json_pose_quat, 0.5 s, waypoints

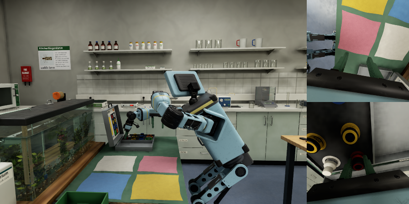R 722 -215 47, 26 2 -97, -3 100 1, 31. L 400 199 254, 1 -1 -100, 100 -1 1, 55. Base. Camera 313 1511 579, 9 -99 -12, -100 -9 -1
{"right": {"position": [0.722, -0.215, 0.047], "rotation": [0.132, -0.014, 0.991, 0.006], "gripper": 0.031}, "left": {"position": [0.400, 0.199, 0.254], "rotation": [0.005, 0.709, 0.705, 0.001], "gripper": 0.055}, "base": [0.000, 0.000, 0.000]}

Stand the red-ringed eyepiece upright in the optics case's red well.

{"right": {"position": [0.722, -0.215, 0.044], "rotation": [0.132, -0.013, 0.991, 0.010], "gripper": 0.044}, "left": {"position": [0.399, 0.199, 0.254]}}
